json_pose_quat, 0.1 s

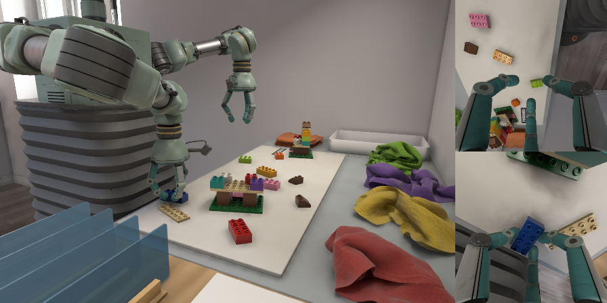R 312 -53 31, 0 0 -100, 8 -100 0, 29, tips 0 -30 146, 15 12 142, -14 12 143. L 350 281 191, 0 0 -100, -86 -51 0, 47, tips 0 31 146, 27 -16 147, -27 -16 146. Base. Camera 758 -608 317, -45 86 -24, 89 46 0
{"right": {"position": [0.312, -0.053, 0.031], "rotation": [0.000, 0.999, 0.040, 0.001], "gripper": 0.029, "thumb": [0.000, -0.030, 0.146], "index": [0.015, 0.012, 0.142], "middle": [-0.014, 0.012, 0.143]}, "left": {"position": [0.350, 0.281, 0.191], "rotation": [0.001, -0.868, 0.496, 0.000], "gripper": 0.047, "thumb": [0.000, 0.031, 0.146], "index": [0.027, -0.016, 0.147], "middle": [-0.027, -0.016, 0.146]}, "base": [0.000, 0.000, 0.000]}

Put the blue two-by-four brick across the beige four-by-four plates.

{"right": {"position": [0.317, -0.052, 0.047], "rotation": [0.001, 0.999, 0.044, 0.000], "gripper": 0.013, "thumb": [0.000, -0.016, 0.142], "index": [0.010, 0.006, 0.140], "middle": [-0.009, 0.005, 0.140]}, "left": {"gripper": 0.046, "index": [0.027, -0.015, 0.146]}}
